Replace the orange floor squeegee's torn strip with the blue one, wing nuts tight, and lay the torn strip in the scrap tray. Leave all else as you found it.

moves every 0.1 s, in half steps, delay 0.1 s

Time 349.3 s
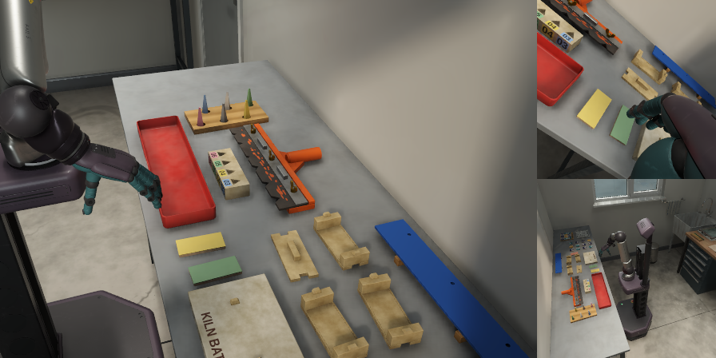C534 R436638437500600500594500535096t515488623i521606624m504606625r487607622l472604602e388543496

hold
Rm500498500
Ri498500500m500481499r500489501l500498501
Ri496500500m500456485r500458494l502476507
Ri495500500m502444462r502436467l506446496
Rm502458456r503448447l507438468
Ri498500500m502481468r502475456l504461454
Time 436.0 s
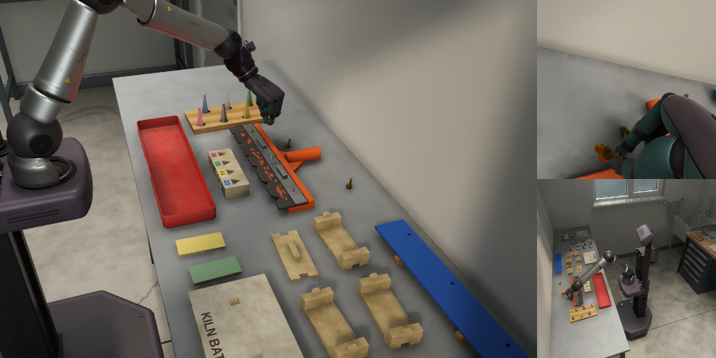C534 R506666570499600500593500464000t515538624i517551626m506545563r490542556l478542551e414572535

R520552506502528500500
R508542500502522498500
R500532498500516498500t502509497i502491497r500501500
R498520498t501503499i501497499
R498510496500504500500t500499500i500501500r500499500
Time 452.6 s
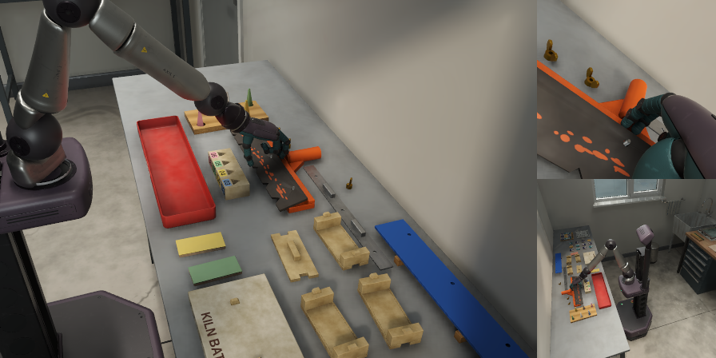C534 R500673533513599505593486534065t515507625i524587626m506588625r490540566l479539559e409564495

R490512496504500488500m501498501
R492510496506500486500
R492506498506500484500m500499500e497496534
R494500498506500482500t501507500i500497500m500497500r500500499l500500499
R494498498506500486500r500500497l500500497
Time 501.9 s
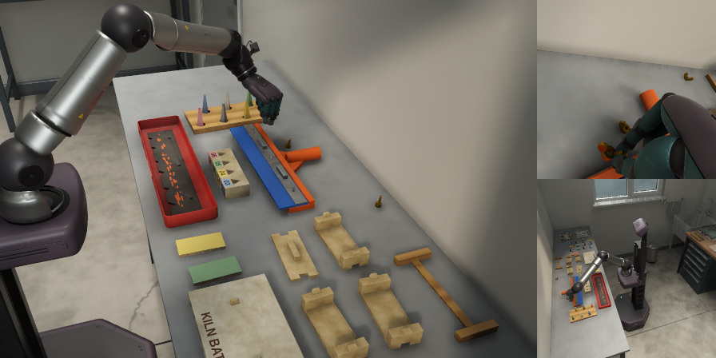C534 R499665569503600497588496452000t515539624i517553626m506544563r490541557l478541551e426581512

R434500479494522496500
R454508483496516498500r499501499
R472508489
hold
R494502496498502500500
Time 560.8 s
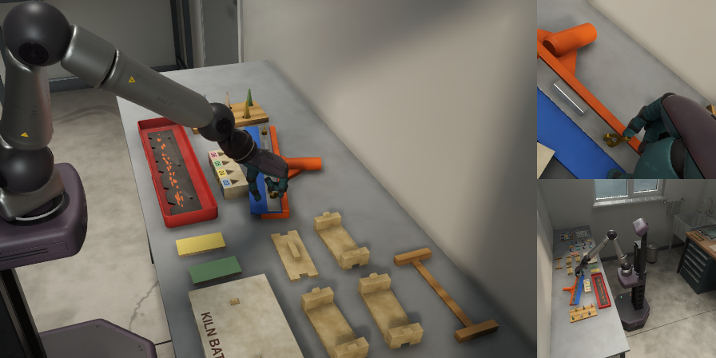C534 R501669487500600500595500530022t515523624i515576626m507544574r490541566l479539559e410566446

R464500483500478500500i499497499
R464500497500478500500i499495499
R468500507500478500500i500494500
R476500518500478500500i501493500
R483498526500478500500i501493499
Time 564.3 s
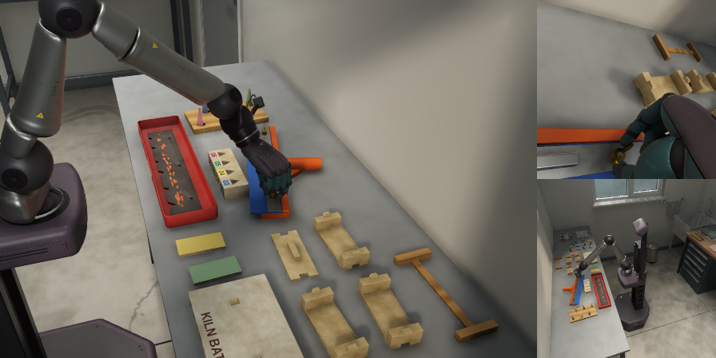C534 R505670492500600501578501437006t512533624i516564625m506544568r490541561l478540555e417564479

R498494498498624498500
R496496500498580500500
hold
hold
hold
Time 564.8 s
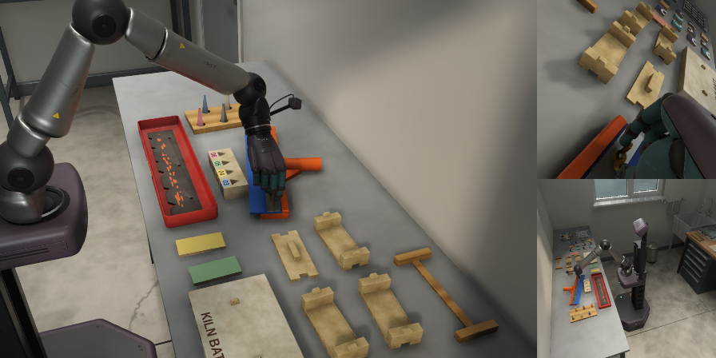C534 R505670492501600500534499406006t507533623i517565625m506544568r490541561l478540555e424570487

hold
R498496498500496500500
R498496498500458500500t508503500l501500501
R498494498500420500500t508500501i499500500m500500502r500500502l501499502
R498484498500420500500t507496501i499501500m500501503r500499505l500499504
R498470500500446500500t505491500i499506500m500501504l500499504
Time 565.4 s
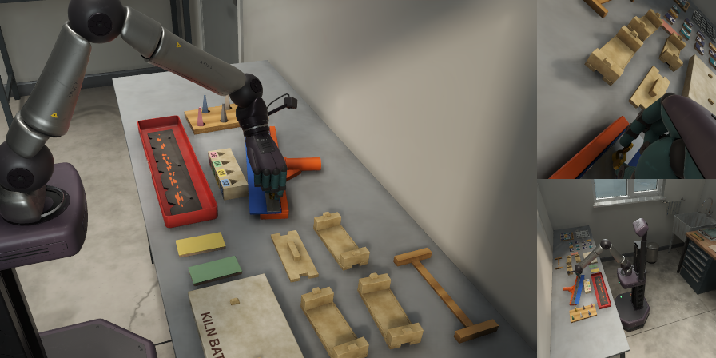C534 R505670491500600500555500416008t511531624i516565625m506544569r490541562l479540556e420566483

R496452502500472500500t503478499i499518500m500500502
R492434506500482500500t503465498i500528500m500500502
R476416518500482500500t501475500i500523500m500500502r500500501
R455404533500480500500t500487500m500499502
R433406553500478500500t499499501
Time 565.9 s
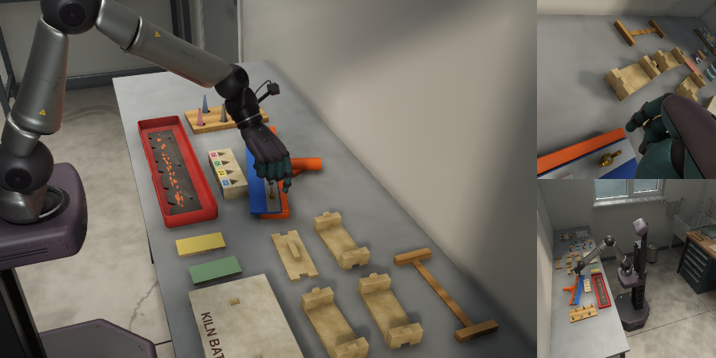C534 R503659493500600500572499430055t516499624i515593625m506544573r490540566l479539559e410561480

R419416566500476500500t499501500
R410424574500476500500
R408432574500476500500
R415440568500478500500
R429450555500482502500
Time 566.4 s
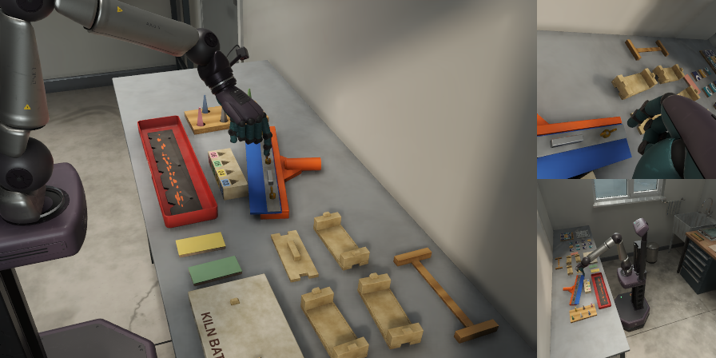C534 R488643506501600499582499442054t515499624i515594625m506543574r490540566l479539559e392556478

R451466537500488502500
hold
R488492508502496500500
hold
R498498498
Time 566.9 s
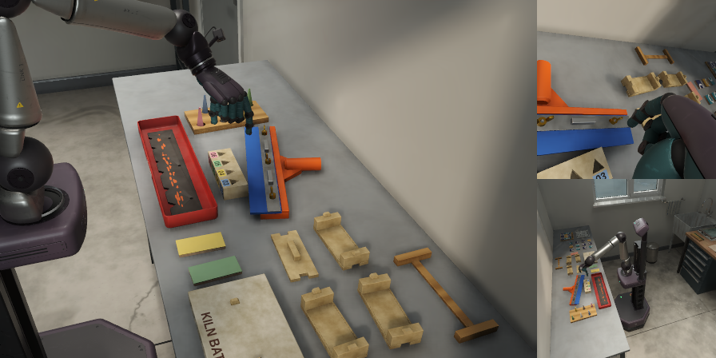C534 R481638512501600500586499448054t515499624i515594625m506543574r490540566l479539559e387555476

R500498498500500500500
hold
hold
hold
hold
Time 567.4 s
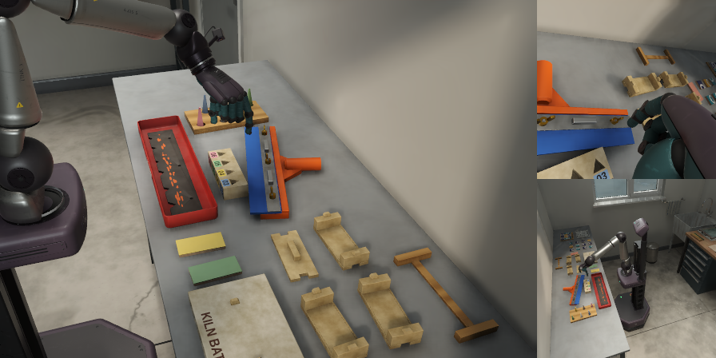C534 R481638512501600500586499448054t515499624i515594625m506543574r490540566l479539559e387555477

hold
hold
hold
hold
hold
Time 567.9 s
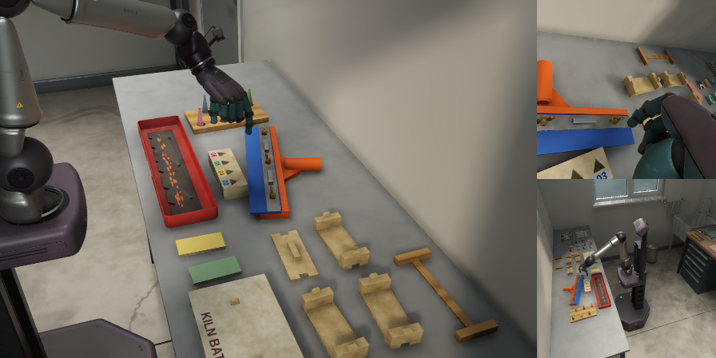C534 R481638512501600500586499448054t515499624i515594625m506543574r490540566l479539559e387555477

hold
hold
hold
hold
hold
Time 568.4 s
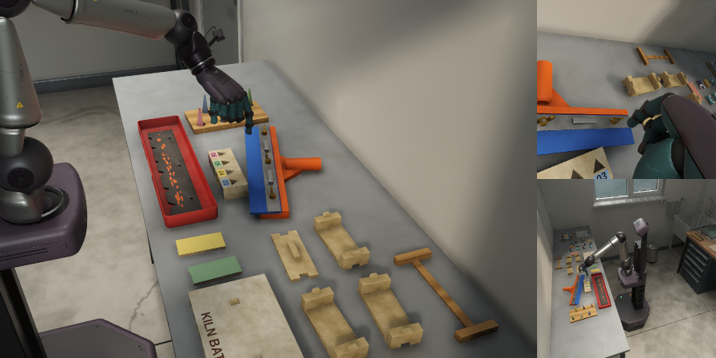C534 R481638512501600500586499448054t515499624i515594625m506543574r490540566l479539559e387555477

done
